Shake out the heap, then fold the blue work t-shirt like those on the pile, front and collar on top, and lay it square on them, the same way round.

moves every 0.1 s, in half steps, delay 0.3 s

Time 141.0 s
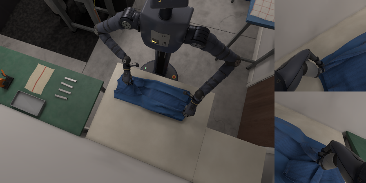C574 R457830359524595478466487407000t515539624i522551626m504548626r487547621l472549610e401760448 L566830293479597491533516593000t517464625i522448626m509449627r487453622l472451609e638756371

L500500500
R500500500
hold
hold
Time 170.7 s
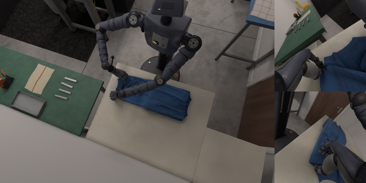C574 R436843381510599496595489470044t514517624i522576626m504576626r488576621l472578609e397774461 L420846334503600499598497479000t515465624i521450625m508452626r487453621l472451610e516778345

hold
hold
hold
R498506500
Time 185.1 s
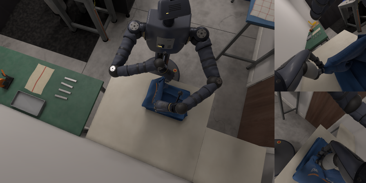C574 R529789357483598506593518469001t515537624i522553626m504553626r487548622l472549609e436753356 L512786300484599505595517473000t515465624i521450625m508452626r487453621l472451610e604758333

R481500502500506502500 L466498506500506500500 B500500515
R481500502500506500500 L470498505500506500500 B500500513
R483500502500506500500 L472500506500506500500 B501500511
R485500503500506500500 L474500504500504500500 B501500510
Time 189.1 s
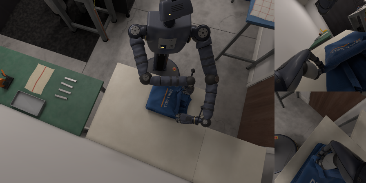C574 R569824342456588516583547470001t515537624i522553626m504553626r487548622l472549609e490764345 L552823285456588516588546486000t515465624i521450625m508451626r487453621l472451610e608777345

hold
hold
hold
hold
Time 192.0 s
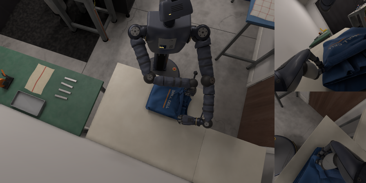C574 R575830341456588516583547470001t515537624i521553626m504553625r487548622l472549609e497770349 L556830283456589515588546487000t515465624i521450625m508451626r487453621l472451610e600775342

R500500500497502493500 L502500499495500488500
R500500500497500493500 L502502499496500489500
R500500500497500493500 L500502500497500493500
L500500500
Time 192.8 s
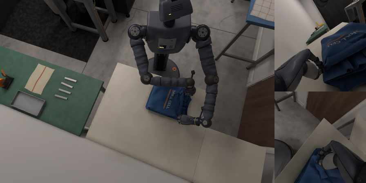C574 R575830341464593513587538468001t515537624i521553626m504553625r487548622l472549609e491772348 L557831282468594511593534485000t515465624i521450625m508451626r487453621l472451610e607775344

Rt504533484i498480491m501491495r500500499l500501500 Lt504467485i498518491m497511494r500499501l500499500
Rt502518492i499492496m501499498r500507500l499507501 L500498498t503481493i499506497m497501497r500492501l499495500
Rt500497499i500509499m500511499r500514500l499518501 Lt501502499i500489500m496486499r499482501l498483501
Rt500486500i500516499m500511499r500520500l500520500 Lt500513501i500482501m498483500r500480500l500477500
Rt500483501i500516499m500515500r501517499l501512499 Lt500516501i500483500m498487499r501486500l501484499
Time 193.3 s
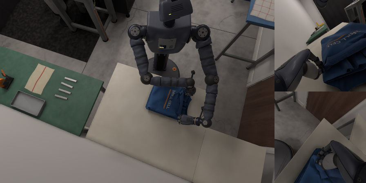C574 R575830341464593513587538468001t515537624i521554626m504553625r487549622l472550609e491772348 L557831282468594511593534485000t515464624i521450626m508451626r487452622l472450610e607775344

Ri500510500m500509501r501509499l501507499 Lt500511501i500488500m499490500r501493499
Rt500496500i500503500 Li500496499l501498500
Lt500501500m500497500
Ri500499500 Lt500499500l500499500
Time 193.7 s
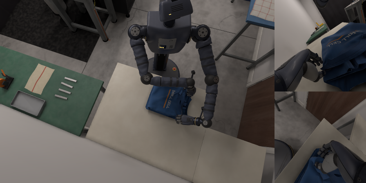C574 R575831341464593513587538469030t515524624i521570625m504569625r487570622l472570609e491772348 L558831282468594511593534485028t515476624i521432626m504434625r487431622l472429609e607775344

Rm500499500 Lt500499500
hold
R500498500
hold
L502498500
R500498500
hold
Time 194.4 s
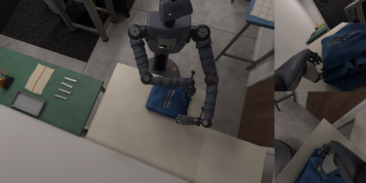C574 R575830341464593513587538468032t515523624i521570625m504570625r488571621l472573609e491772348 L558831282468594511593534485032t515477624i521429625m504430625r487429621l472427609e607775344

R502498500 L500498500
hold
hold
R500498500 L500498500
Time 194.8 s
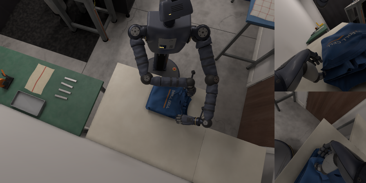C574 R575830341464593513587538468032t515523624i521570625m504570625r488571621l472573609e491772348 L558831282468594511593534485032t515477624i521429625m504430625r487429621l472427609e607775344

hold
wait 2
R502494500499500498500t500493501i500508501m500508500r500508500l500508500 L500496500499500498500t500507500i500493500m500493500r500493500l500493500
R502488500t500492501i500509501m500509500r500509500l500509500 L500494502497500493500t500515500i500485500m500485500r500487501l500485500e516488500
R502480500497500495500t500493500i500507500l500507500 L500490502496502491500t500516500i500485500m500485500r500486500l500485500
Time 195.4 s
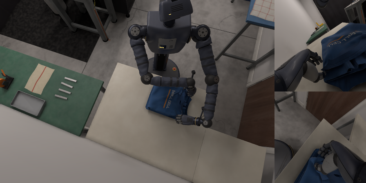C574 R575830341464593513587538468032t515523624i521570625m504570625r488571621l472573609e492772348 L558830282468594511593534485032t515477624i521429625m504430625r487429621l472427609e607774344

R502476500498500491500m500503500 L500486500495502488500t500510500r500490500
R500476500496500489500 L498486501495502486500
R496478499495500485500 L497488503495502486500
R490480500494500482500 L497490503495502488500
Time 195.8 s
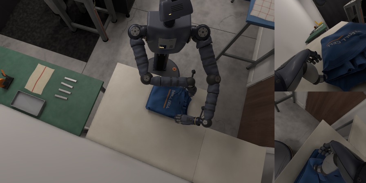C574 R576827341466593512588536468048t515516625i521579626m504578625r488579621l472581609e491771348 L558829282472595510594530483058t515490625i521416625m504416625r487417622l472412609e610772344

R482484500494500482500 L501490506495502486500
R476486496492500480500 L502490509495502486500
R472486496492500480500 L502490509495502488500
R472490496494500480500 L502492509495502486500
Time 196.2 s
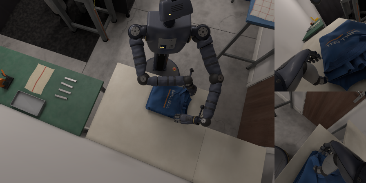C574 R576822340477597508591524467050t515514624i521579625m504579625r488580621l472582609e484771346 L558827282481598506596520481066t515494624i521413625m504413625r487412622l472410609e614770344

R472494496494500480500 L502494511495502486500
R472498496492500482500 L501494513495502488500
R474500496492500482500 L503494513496502489500
R474502496494500480500 L503494513496502489500
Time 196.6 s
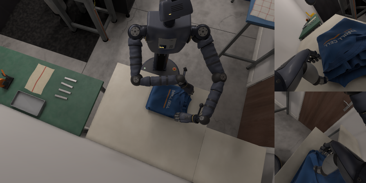C574 R571820339492600503594508466050t515514624i521579625m504579625r488580621l472582609e471774347 L559825284492600502597508479066t515494624i521413625m504413625r487412622l472410609e618767345

R473502494494500480500 L503496515496502489500
R473504494492500480500e445518522 L502496517496502489500
R477506495492500480500 L502496517496502489500
R481510495494500482500 L503498515496500489500
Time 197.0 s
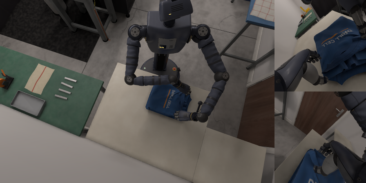C574 R565819338507600497594492466050t515514624i521579625m504579625r488580621l472582609e459779350 L560824287501600499597499477066t515494624i521413625m504413625r487412622l472410609e621765346

R484512496494500482500 L503500515496500489500
R489516495495500485500 L501500513496502491500
R493522496496500489500 L501502513497504493500
R497522497497500493500 L502504509499502494500e504490501
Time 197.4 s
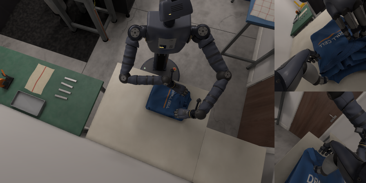C574 R561821336522597492591477467050t515514624i521579625m504579625r488580621l472582609e448783355 L561823290510599496597490477066t515494624i521413625m504413625r487412622l472410609e624763346

R498518500497500495500 L501502506499502496500
hold
hold
R500500500 L500500500
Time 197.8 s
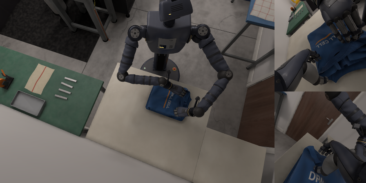C574 R559825335531595489589468468050t515514624i521579625m504579625r488580621l472582609e444788360 L561824293516599494595483475066t515494624i521413625m504413625r487412622l472410609e625761347

hold
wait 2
R499500498 L500500500
R498500491 L502502500
R499500487 L504502499
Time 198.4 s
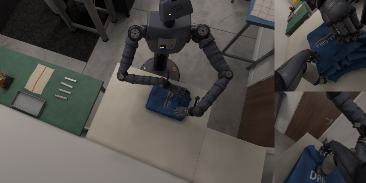C574 R559826335532594488589466468050t515514624i521579625m504579625r488580621l472582609e443789361 L561824293516598493595483475066t515494624i521413625m504413625r487412622l472410609e625761347

R500500484 L507502497
R502498482 L507502497
R504498482 L507502497
R506500485 L507502497
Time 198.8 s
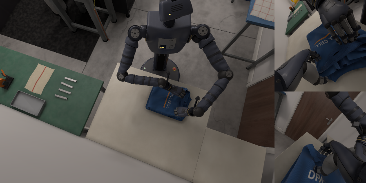C574 R559826333531594488589466468050t515514624i521579625m504579625r488580621l472582609e443788360 L562824293516598493595483475066t515494624i521413625m504413625r487412622l472410609e625761347

R506502485 L506502499
R508504483 L506502499
R510504484 L507502497
R513504487 L507502497
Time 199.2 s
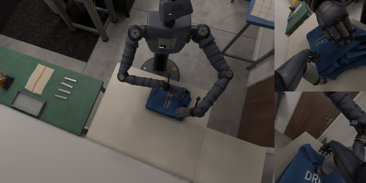C574 R560826329531594488589466468050t515514624i521579625m504579625r488580621l472582609e445786359 L563825292516598493595483475066t515494624i521413625m504413625r487412622l472410609e625761347

R515504489 L509502498
R514504491 L509502496
R516502493 L509502496
R518500494 L509502498
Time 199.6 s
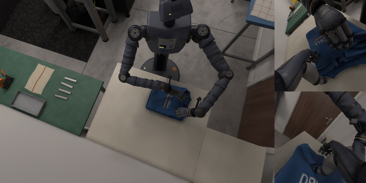C574 R563827326532594488589466468050t515514624i521579625m504579625r488580621l472582609e447786357 L565825292516598493595483475066t515494624i521413625m504413625r487412622l472410609e626761347

R518500494 L511502498
R519500496 L509502496
R519500496 L509502496
R517500496 L507502497
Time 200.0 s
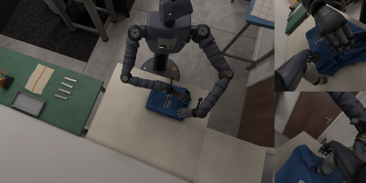C574 R566827324531594488589466468050t515514624i521579625m504579625r488580621l472582609e451786356 L567825291516598493595483475066t515494624i521413625m504413625r487412622l472410609e626762348

R517498498 L509502498
R519498498 L509500498
R521496499 L507500497
R516496500 L507502497
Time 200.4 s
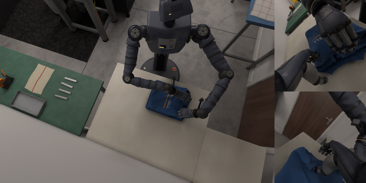C574 R570827324531594488589466468050t515514624i521579625m504579625r488580621l472582609e455786355 L569826290516598493595483475066t515494624i521413625m504413625r487412622l472410609e627762348

R515498499 L505502497
R512498501 L504500499
R508498500 L502500500
hold
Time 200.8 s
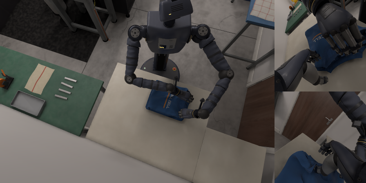C574 R574827323531594488589466468050t515514624i521579625m504579625r488580621l472582609e459786354 L571826290516598493595483475066t515494624i521413625m504413625r487412622l472410609e627762348

L500500500
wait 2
R503500503
R507502504
R510504502
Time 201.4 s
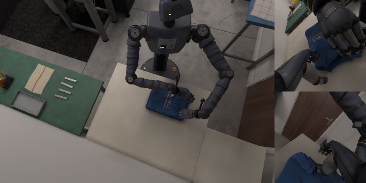C574 R576827323532594488589466468050t515514624i521579625m504579625r488580621l472582609e461786354 L571826289516598493595483475066t515494624i521413625m504413625r487412622l472410609e627762348

R512504503
R516504504
R516504504
R518502502
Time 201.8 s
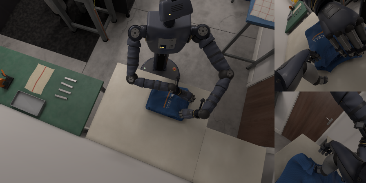C574 R578827324532594488589466468050t515514624i521579625m504579625r488580621l472582609e462787354 L571826290516598493595483475066t515494624i521413625m504413625r487412622l472410609e627762348

R516502500e515496495
R516502500
R516502500
R516502500
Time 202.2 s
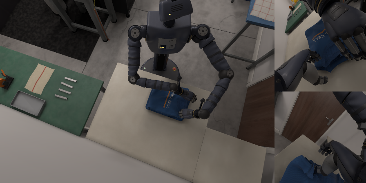C574 R581828324531594488589466468050t515514624i521579625m504579625r488580621l472582609e466788354 L571826290516598493595483475066t515494624i521413625m504413625r487412622l472410609e627762348

R518502500
R518504500
R516504500
R516502500
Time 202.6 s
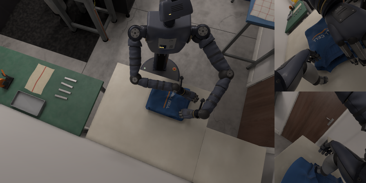C574 R585828324532594488589466468050t515514624i521579625m504579625r488580621l472582609e470787353 L571826289516598493595483475066t515494624i521413625m504413625r487412622l472410609e627762348

R515502497
R515504497
R517504498
R515502495
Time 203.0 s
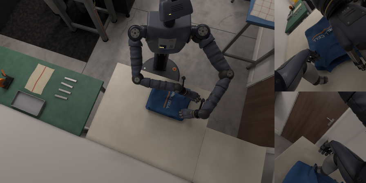C574 R589829324531594488589466468050t515514624i521579625m504579625r488580621l472582609e474788353 L571826289516598493595483475066t515494624i521413625m504413625r487412622l472410609e627762348

R515502497
R511500498
R507500497
hold
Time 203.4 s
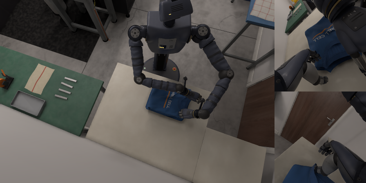C574 R592830323531594488589466468050t515514624i521579625m504579625r488580621l472582609e477787353 L571826289516598493595483475066t515494624i521413625m504413625r487412622l472410609e627762348

R502500500
hold
hold
hold
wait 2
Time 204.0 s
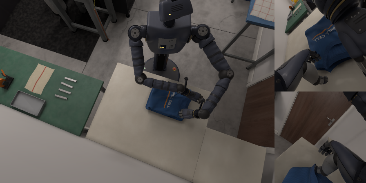C574 R594830323532594488589466468050t515514624i521579625m504579625r488580621l472582609e479787354 L571826289516598493595483475066t515494624i521413625m504413625r487412622l472410609e627762348

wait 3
R495498497 L500496500
R491498494 L498494500
R488494489 L498488500
R485490486 L500484500
R483484486 L506478499
R485480486 L513474499
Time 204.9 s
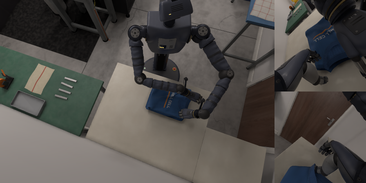C574 R593830322532594488589466468050t515514624i521579625m504579625r488580621l472582609e479787353 L571826289516598493595483475066t515494624i521413625m504413625r487412622l472410609e627762348

R488480491 L517474498
R490480498 L519478498
R492480500 L521480497e510482502
R494482501 L523480499
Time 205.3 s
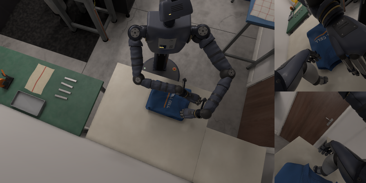C574 R589826319532594488588466468050t515514624i521579625m504579625r488580621l472582609e476784352 L573821289516598493595483475066t515494624i521413625m504413625r487412622l472410609e628760348

R496482501 L525482500
R495482503 L524484502
R495482503 L527484500
R495482503 L527484500
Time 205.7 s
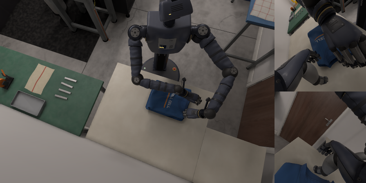C574 R588822319532594488589466468050t515514624i521579625m504579625r488580621l472582609e474782351 L578816289516598493595483475066t515494624i521413625m504413625r487412622l472410609e631757349

R493484503 L526486502
R493486503 L526488504
R495484505e493488494 L526488504
R494484507 L526488504
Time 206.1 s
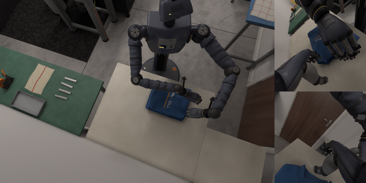C574 R587818319532594488588466468050t515514624i521579625m504579625r488580621l472582609e472781350 L584813289516598493595483475066t515494624i521413625m504413625r487412622l472410609e634755351

R494486507 L526488504
R494486507 L525488506
R494486507 L527490506
R496486509 L527490508
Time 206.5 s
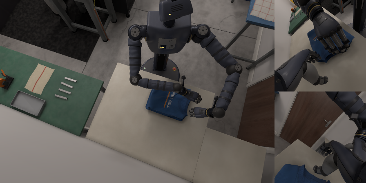C574 R585815320532594488588466468050t515514624i521579625m504579625r488580621l472582609e470779349 L589810290516598493595483475066t515494624i521413625m504413625r487412622l472410609e637754353

R496486509 L527490508
R494486509 L527492508
R495488511 L525492508
R496490509 L523494507
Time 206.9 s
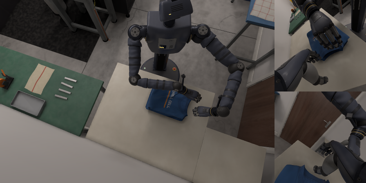C574 R584812322532594488588466468050t515514624i521579625m504579625r488580621l472582609e469779349 L595808291516598493595483475066t515494624i521413625m504413625r487412622l472410609e640753356

R496492507 L519496507
R497494505 L513496505
hold
hold
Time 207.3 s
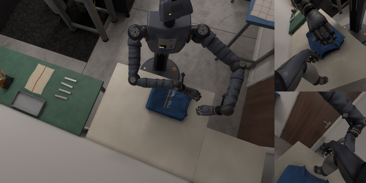C574 R583809324532594488588466468050t515514624i521579625m504579625r488580621l472582609e468778349 L601806293516598493595483475066t515494624i521413625m504413625r487412622l472410609e643753359

L500500500
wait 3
R490500498 L503498505t500508500i500492500m500491500r500492500l500493497
R479500493500500498500 L506496510t500516499i500487500m500483500r500485500l500487494
R463502489 L508492516t500517499i500484499m500483500r500483500l500487494e514488511
